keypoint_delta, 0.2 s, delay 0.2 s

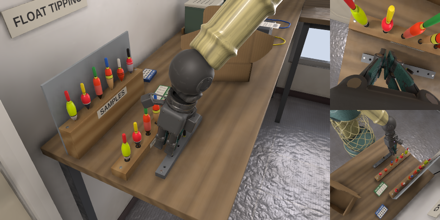R -12 479 470, -23 96 13, 47 0 88, 7. Camera 1333, -2 62 78, 100 3 0

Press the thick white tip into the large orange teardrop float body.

R509443546504501506497501493
